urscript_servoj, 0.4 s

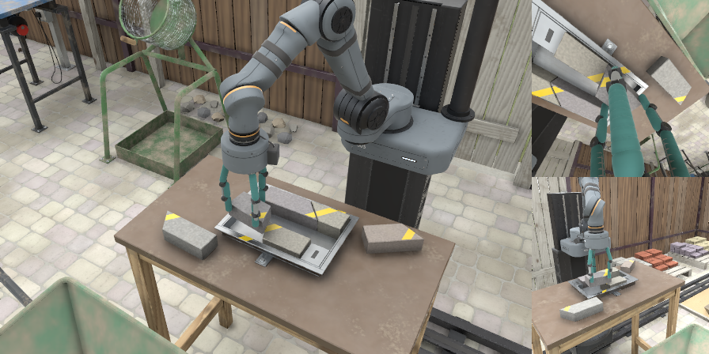R joints 7 18 19 109 -16 61 -122, 515 -162 100, 0 0 -100, 99 -17 0, 80. Torso joints 674. Camera 1208 308 853, -67 -41 -62, -51 86 -2
servoj([0.1219, 0.3218, 0.3302, 1.9054, -0.2876, 1.0606, -2.1303])
rq_move(96)
set_torso([0.674])

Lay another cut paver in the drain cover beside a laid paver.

servoj([0.1600, 0.2914, 0.3500, 1.8923, -0.2899, 1.0541, -2.2765])
rq_move(114)
